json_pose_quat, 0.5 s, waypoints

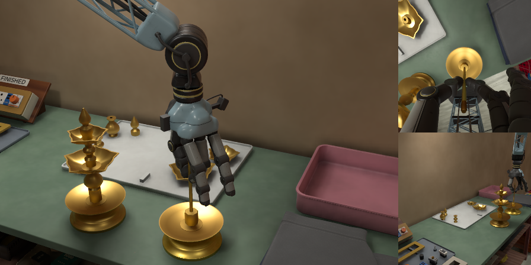R 617 1 191, 0 0 -100, -7 -100 0, 2, tips 0 -14 175, 30 100 175, 0 10 177, -30 94 176. Base. Camera 47 -746 780, 55 69 -46, 78 -63 -2
{"arm": {"position": [0.617, 0.001, 0.191], "rotation": [0.000, -0.999, 0.034, 0.002], "gripper": 0.002, "thumb": [0.000, -0.014, 0.175], "index": [0.030, 0.100, 0.175], "middle": [0.000, 0.010, 0.177], "ring": [-0.030, 0.094, 0.176]}, "base": [0.000, 0.000, 0.000]}

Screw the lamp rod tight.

{"arm": {"position": [0.615, 0.002, 0.190], "rotation": [0.001, -0.868, 0.496, 0.001], "gripper": 0.000, "thumb": [0.000, 0.002, 0.167], "index": [0.030, 0.099, 0.175], "middle": [0.000, -0.015, 0.164]}}
